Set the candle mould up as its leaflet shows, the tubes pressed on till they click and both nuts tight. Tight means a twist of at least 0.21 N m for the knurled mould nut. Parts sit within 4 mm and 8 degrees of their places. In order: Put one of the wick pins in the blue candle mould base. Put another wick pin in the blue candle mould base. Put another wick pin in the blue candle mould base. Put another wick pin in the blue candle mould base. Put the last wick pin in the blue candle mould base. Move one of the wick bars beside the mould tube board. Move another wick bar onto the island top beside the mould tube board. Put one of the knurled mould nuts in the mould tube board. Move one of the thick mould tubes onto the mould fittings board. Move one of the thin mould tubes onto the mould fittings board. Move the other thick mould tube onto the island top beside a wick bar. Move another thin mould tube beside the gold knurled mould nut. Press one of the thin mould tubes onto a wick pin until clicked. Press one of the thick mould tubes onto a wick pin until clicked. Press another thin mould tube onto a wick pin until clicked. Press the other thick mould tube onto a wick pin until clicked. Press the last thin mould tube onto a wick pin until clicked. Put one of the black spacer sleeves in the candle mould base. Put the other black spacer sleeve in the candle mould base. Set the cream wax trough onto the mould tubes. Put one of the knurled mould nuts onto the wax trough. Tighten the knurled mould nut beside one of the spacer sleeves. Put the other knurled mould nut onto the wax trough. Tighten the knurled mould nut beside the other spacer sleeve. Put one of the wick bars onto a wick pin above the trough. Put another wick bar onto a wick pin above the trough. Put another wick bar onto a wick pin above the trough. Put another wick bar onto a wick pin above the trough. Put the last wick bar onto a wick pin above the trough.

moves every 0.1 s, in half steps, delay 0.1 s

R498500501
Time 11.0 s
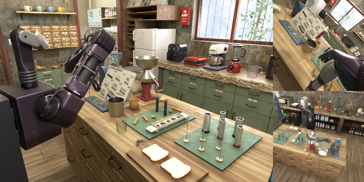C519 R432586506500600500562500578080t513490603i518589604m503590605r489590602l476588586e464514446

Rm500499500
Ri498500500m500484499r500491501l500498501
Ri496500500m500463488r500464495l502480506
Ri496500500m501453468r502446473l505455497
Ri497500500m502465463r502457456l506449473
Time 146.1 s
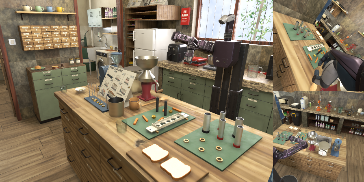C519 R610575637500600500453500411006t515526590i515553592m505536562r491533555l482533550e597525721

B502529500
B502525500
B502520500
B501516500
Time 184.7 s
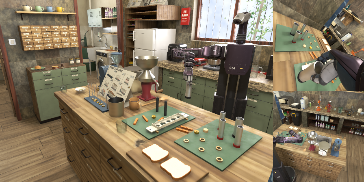C519 R592596574500600500475500403032t512517604i521561605m505561605r492535548l482534544e586555662

R501552498e502548501
R501554498e502546501
R502546497e500540500
R504542498e501542503
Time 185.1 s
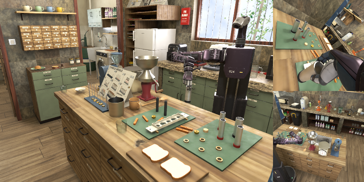C519 R592605574500600500475500403032t512517604i520561605m505561605r492535547l482535543e586563663

R504538498e501542503
R503532499e501540503
R503522499e501536503
hold
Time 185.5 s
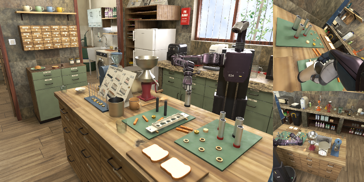C519 R592613573500600500475500403032t512517604i520561605m505561605r492535547l482535543e586571662

hold
R501498498
hold
hold
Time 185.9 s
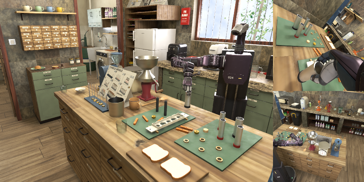C519 R592614574500600500475500403032t512517604i520561605m505561605r492535547l482535543e586574662

R503470499
R501436498
R489402498500502500500
R470390495500504500500
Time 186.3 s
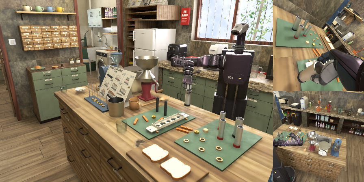C519 R592609574500600500475500403032t512517604i520561605m505561605r492535547l482535543e586573662

R434408492500510500500
R400438489502516501500
R375470488502520501500
R366488487500522500500
